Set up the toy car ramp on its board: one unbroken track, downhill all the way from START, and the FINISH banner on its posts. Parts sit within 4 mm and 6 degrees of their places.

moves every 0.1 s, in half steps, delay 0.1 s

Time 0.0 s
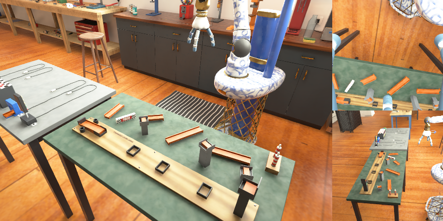C535 R546591544500600501559500420142t500418647i571541647m429541647e606525598

hold
R500494500
R500480500e500482500
R500464500e500464500
R500454500e500456500
R500448500e500458500
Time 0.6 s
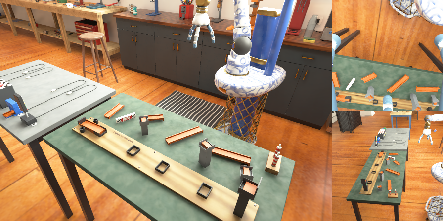C535 R546584544500600501559500420142t500418647i571541647m429541647e606519598

R500452500e500458500
R500460500e500458500
R500472500e500458500
R500488500e500474500
hold
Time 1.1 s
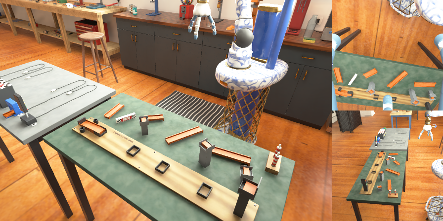C535 R547575544500600501559500420142t500418647i571541647m429541647e606509598

hold
hold
hold
R500498500
B503499501
B508498504
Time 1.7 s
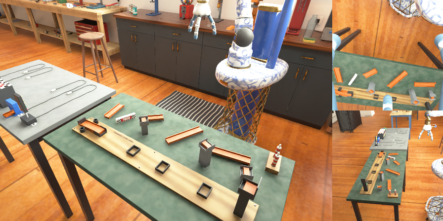C535 R547575544500600501559500420142t500418647i571541647m429541647e606509598

B514498507
B519497509
B524496511
B529494514
B534494516
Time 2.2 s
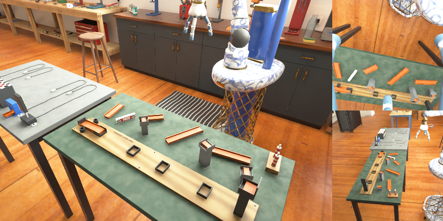C535 R538574536500600501562500422142t500418647i571541647m429541647e595509592

B538493518
B542493520
B545492521
B546492522
B548492523
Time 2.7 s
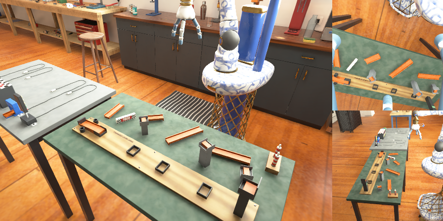C535 R520574518500600501568500427142t500418647i571541647m429541647e573509578

B549492523
B550491523
B548491522
B548492522
B546492522
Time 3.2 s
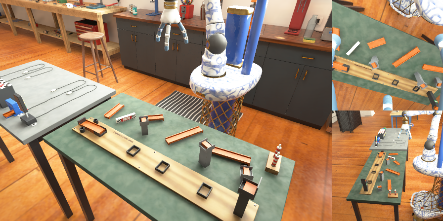C535 R504574498500600501574500432142t500418647i571541647m429541647e554509564

B544492521
B541493520
B537494517
B534494516
B528495513
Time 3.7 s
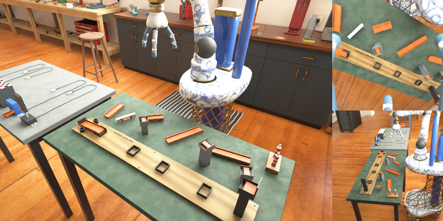C535 R490574478500600501579500438142t500418647i571541647m429541647e535509547

B524495511
B519496509
B513497507
B507499504
hold
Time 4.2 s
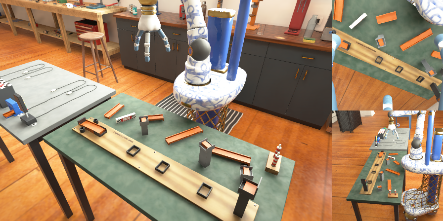C535 R483575468500600501581500441142t500418647i571541647m429541647e525509538

hold
hold
hold
hold
R509506492500496500500t500504500i496498500m504498500
R518516480500492500500t500510500i492495500m508495500
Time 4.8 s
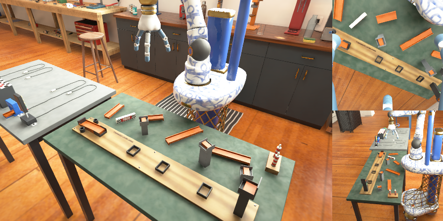C535 R484575468500600501581500441142t500418647i571541647m429541647e525509538

R528528466500488500500t500512500i490494500m510494500
R538538454500482500500t500510500i491495500m509495500
R548546442500474500500t500507500i491495500m509495500
R555552435500470500500t500506500i491495500m509495500
R558554433497468500500t500505500i491495500m509495500
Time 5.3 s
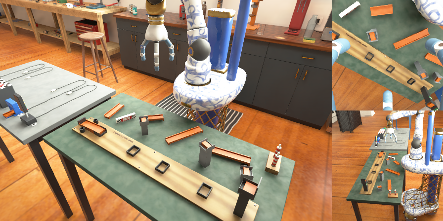C535 R492583458500600501589501454119t500432647i558534647m442534647e525507530

R558554433497464500500t500506500i491495500m509495500
R554552438497464500500t500507500i491495500m509495500
R553552436497464500500t500508500i497498500m503498500
R551550437498464501500t500508500i497498500m504498500
R550548439498464501500t500508500i497498500m503498500
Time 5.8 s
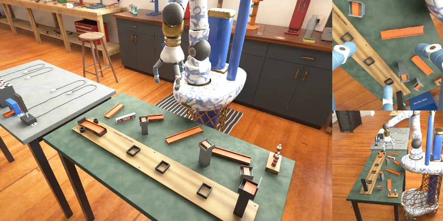C535 R507598440500600501599500485094t500442647i546527647m454527647e534504510

R550550439499464498500t500502500i490494499m510494499e586518406
R550550439499464498500t500497500i499499500m501499500e571524414
R552552435497462500500t500502500i500500499e554528423
R553552436497462500500i503502500m497502500e541530433
R555552435497464500500e533532436
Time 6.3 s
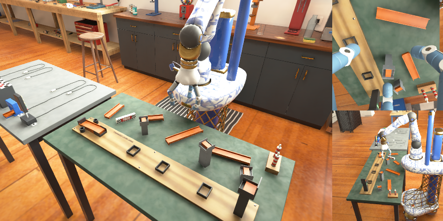C535 R521611423499600501598500519084t500446647i542524647m458524647e555509485

R556554434499466498500e530536435
R553554436499468498500e527538440
R548554442497472500500e521538446
R538550454496478498500e515534455
R527544469498484497500
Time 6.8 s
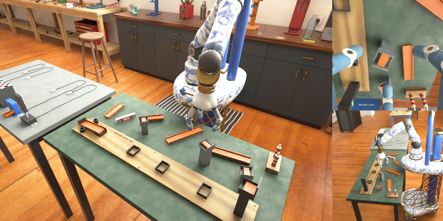C535 R535626406499600501588500548084t500450647i543525647m457525647e563519468

R515534483499490498500
R506524491497494500500
R500512497497496500500
hold
R500500500500500500500
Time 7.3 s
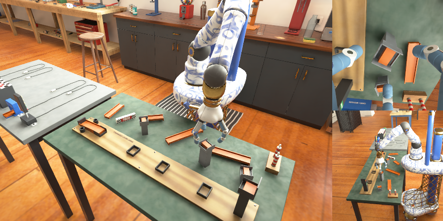C535 R539634402500600500583500556084t500450647i543525647m457525647e565523462

hold
R500502500t500503500i498499500m502499500
R502512496t500508500i496498500m504497500
R505526494501500502500t500505500
R505540494t500505500i496497500m504497500
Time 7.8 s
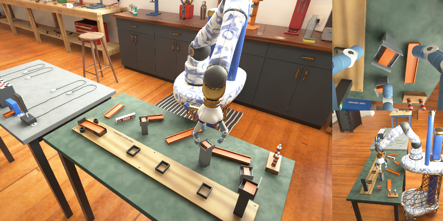C535 R540636401500600500583500556080t500453647i542524647m458524647e565524461

R503548498t500504500i496497500m504498500
R500542500i496497500m505498500
R500528500t500502499i498499500m502499500e507514485
R498514501t500507498i491496498m509495498
Rt500501500i498499500m502499500
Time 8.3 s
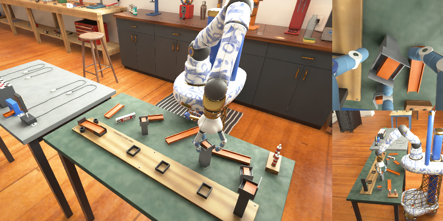C535 R540646400499600501583500556067t500459647i537521647m464521647e566530456

hold
hold
Rt500503500i498499500m502499500
Rt500509500i493496500m508496500
Rt500513500i490494500m510494500
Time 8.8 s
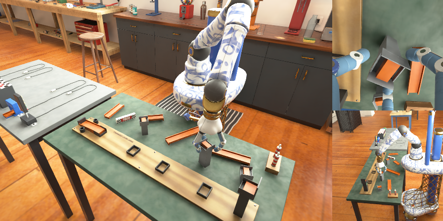C535 R540647401499600501583500556057t500464647i532519646m468518647e566530455

Rt500508500i493496500m507496500
Rt500501499i496498499m504498499
R500500500t500502497i492496496m509496496
Rt500507496i487493494m514493494
Ri487494495m513494495
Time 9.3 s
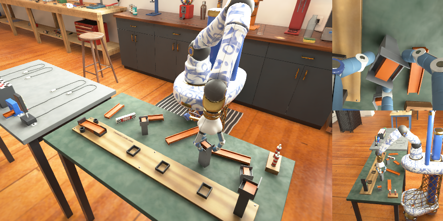C535 R540647401499600501583500556047t500470646i529515646m472515646e566530455

R500498500i487496496
R500488500500504500500
R499478496500510500500
R499472488500518500500
R496470481500524500500
